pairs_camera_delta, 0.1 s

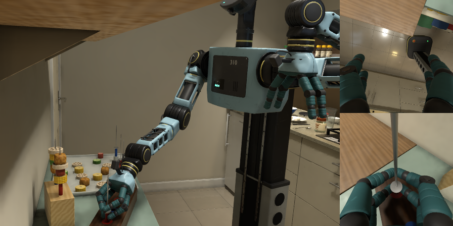R -186 286 973, -37 68 -63, -91 -12 40, 0, tips 19 -7 128, 19 3 127, -19 11 130, -19 -11 130. L 298 -12 810, -4 98 18, -50 -18 85, 112, tips 19 66 131, 19 -66 131, -19 -66 131, -19 66 131. Base. Camera 548, 4 -98 -18

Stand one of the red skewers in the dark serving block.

R: position x=+0 y=+3 z=+1 rotation rx=+0.1 ry=+0.0 rz=+0.0 grip=+1 thumb thumb_x=+0 thumb_y=+15 thumb_z=-8 index index_x=+0 index_y=-22 index_z=-15 middle middle_x=+0 middle_y=-31 middle_z=-20 ring ring_x=+0 ring_y=+31 ring_z=-20 | L: position x=+0 y=+0 z=+0 | base forward=+0 left=+0 turn_left=+0.0
